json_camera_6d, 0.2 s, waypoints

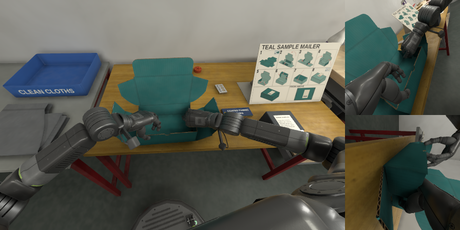R 82 7 687, -14 -26 96, -99 11 -11, 0, tips 12 40 124, 24 52 126, 7 51 124, -10 43 56, -22 42 51. L -82 71 566, 16 57 80, -63 69 -36, 30, tips 18 -24 124, 23 -74 125, 4 -65 123, -12 -107 122, -28 -104 102. Base. Head -17 48. Camera 573, 2 -63 -78
{"right": {"position": [0.082, 0.007, 0.687], "rotation": [0.079, 0.959, 0.274, -0.987, 0.113, -0.112], "gripper": 0.000, "thumb": [0.012, 0.040, 0.124], "index": [0.024, 0.052, 0.126], "middle": [0.007, 0.051, 0.124], "ring": [-0.010, 0.043, 0.056], "little": [-0.022, 0.042, 0.051]}, "left": {"position": [-0.082, 0.071, 0.566], "rotation": [0.759, 0.448, -0.473, -0.631, 0.686, -0.362], "gripper": 0.030, "thumb": [0.018, -0.024, 0.124], "index": [0.023, -0.074, 0.125], "middle": [0.004, -0.065, 0.123], "ring": [-0.012, -0.107, 0.122], "little": [-0.028, -0.104, 0.102]}, "base": [0.000, 0.000, 0.000], "head": [-0.303, 0.835]}

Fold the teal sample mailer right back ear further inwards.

{"right": {"position": [0.083, 0.015, 0.693], "rotation": [0.083, 0.958, 0.276, -0.987, 0.117, -0.110], "gripper": 0.000, "thumb": [0.020, 0.076, 0.104], "index": [0.018, 0.031, 0.115], "middle": [0.004, 0.036, 0.115], "ring": [-0.011, 0.043, 0.056], "little": [-0.022, 0.042, 0.051]}, "left": {"position": [-0.129, 0.038, 0.509], "rotation": [0.726, 0.503, -0.470, -0.681, 0.623, -0.385], "gripper": 0.031, "thumb": [0.015, -0.023, 0.125], "index": [0.021, -0.070, 0.125], "middle": [0.004, -0.070, 0.125], "ring": [-0.012, -0.103, 0.122], "little": [-0.028, -0.100, 0.104]}, "base": [0.000, 0.000, 0.001], "head": [-0.301, 0.835]}
